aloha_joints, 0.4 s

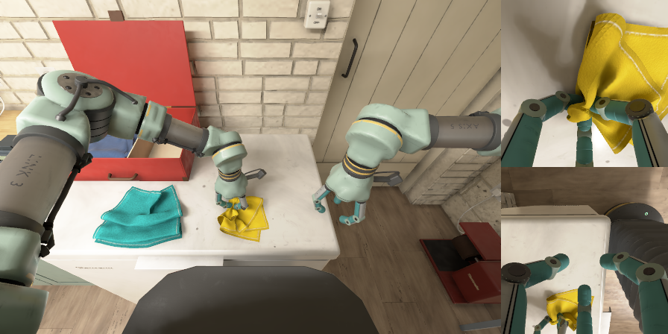R joints 97 49 -102 130 -121 98 81, 381 -208 138, -1 0 -100, -86 51 1, 43, tips 0 -29 147, 25 15 147, -25 15 147. L joints 95 14 -125 97 -106 66 -69, 470 52 14, -1 0 -100, -67 -74 1, 5, tips 0 11 142, 10 -4 142, -9 -5 142. Torso joints 417. Base. Head 0 48. Camera 105 -1 600, 67 0 -75, 0 -100 0
[1.660, 0.237, -2.177, 1.688, -1.853, 1.144, -1.203, 0.03, 0.000, 0.011, 0.142, 0.010, -0.004, 0.142, -0.009, -0.005, 0.142, 1.687, 0.858, -1.778, 2.263, -2.111, 1.716, 1.405, 0.30, 0.000, -0.029, 0.147, 0.025, 0.015, 0.147, -0.025, 0.015, 0.147, 0.417, 0.000, 0.000, 0.000, 0.001, 0.839]

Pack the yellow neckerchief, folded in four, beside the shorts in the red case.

[1.675, 0.235, -2.171, 1.702, -1.848, 1.153, -1.197, 0.08, 0.000, -0.006, 0.132, -0.015, 0.009, 0.125, 0.014, 0.008, 0.124, 1.687, 0.858, -1.778, 2.263, -2.111, 1.716, 1.405, 0.30, 0.000, -0.029, 0.147, 0.025, 0.015, 0.147, -0.025, 0.014, 0.147, 0.417, 0.000, 0.000, 0.000, 0.001, 0.838]
